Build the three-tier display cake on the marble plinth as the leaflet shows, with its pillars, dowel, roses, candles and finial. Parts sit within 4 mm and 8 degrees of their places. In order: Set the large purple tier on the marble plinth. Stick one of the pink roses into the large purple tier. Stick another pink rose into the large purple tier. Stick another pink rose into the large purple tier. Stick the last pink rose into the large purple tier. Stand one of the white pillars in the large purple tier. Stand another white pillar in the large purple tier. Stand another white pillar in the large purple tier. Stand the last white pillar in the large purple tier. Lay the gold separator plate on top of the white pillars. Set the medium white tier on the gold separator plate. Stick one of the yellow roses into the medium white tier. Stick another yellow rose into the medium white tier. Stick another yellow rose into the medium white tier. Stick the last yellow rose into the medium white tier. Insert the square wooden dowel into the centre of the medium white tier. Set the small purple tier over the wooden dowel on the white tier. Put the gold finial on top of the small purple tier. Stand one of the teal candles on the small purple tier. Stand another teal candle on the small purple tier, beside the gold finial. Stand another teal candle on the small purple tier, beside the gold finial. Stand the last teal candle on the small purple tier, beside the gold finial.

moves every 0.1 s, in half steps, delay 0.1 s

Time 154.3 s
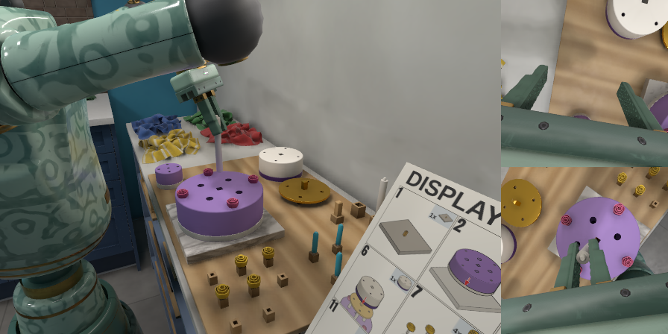C523 R480550410538592486465500406013e490497353 L473560482531594514540500409091e412493530

R464522500
R480516499500502500500
hold
hold
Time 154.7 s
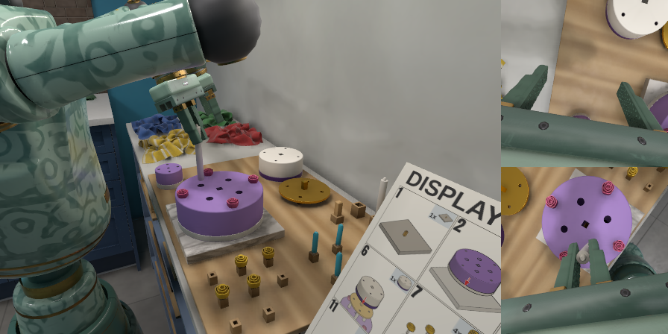C523 R472555410537592485463500407013e490498357 L473560482531594514540500409091e412492530

hold
R498504502
R500510502
R500514500
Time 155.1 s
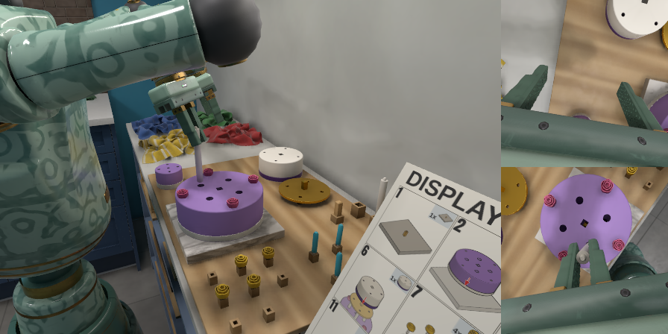C523 R472556410537592485463500407013e490499358 L473560482531594514540500409091e412492530

R500514500
R500514500
R498518500
R498532500
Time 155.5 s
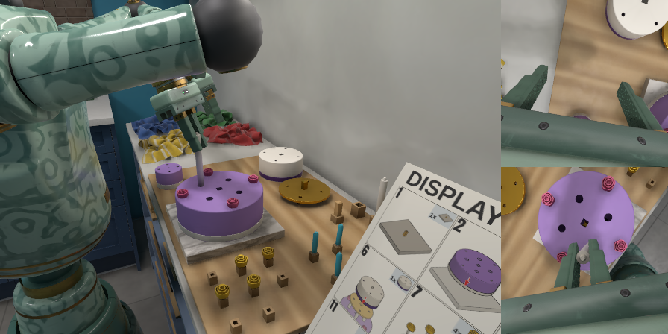C523 R472559410537592485463500407013e490501358 L473560482531594514540500409091e412492530

R500544500
R500550498e501520508
R498554498
R498548500
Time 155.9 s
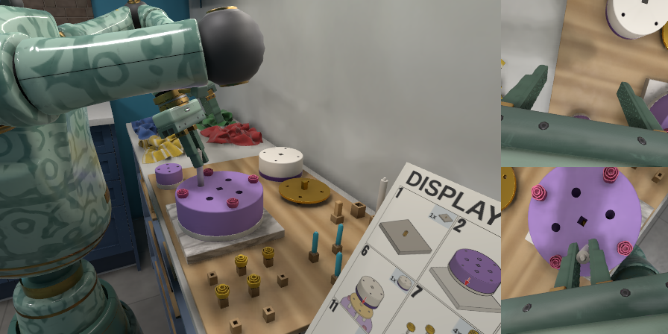C523 R472569410537592485463500407013e491505359 L473560482531594514540500409091e412492530

R500540500
R500522498
hold
hold
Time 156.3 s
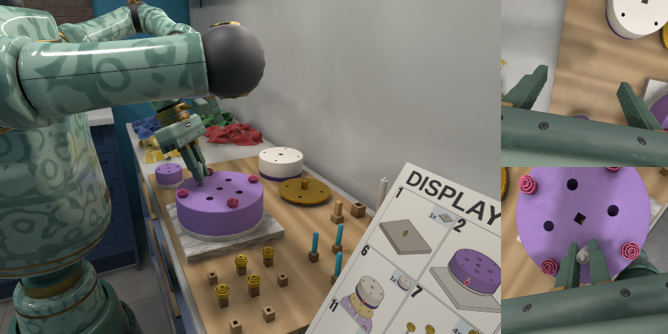C523 R472575410537592485463500407013e491509360 L473560482531594514540500409091e412492530

hold
R500504500500500500515
hold
hold
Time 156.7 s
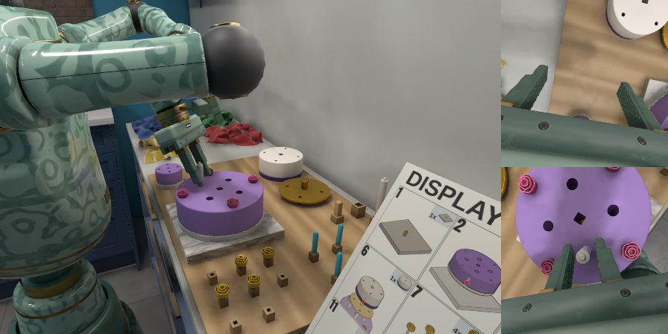C523 R472576410537592485463500407028e491510360 L473560482531594514540500409091e412492530

hold
R498492500
R498478500
R498460500
